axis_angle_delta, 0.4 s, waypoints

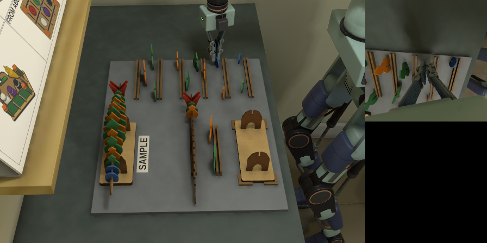R 442 -148 54, 0 0 -100, -97 -25 0, 3. Base. Camera 672 1150 1097, -6 -69 -72, -99 10 -1

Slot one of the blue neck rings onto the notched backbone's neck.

position: 0.9 3.2 5.9; rotation: 0.04 0.05 1.00 5.3; gripper: 0.0
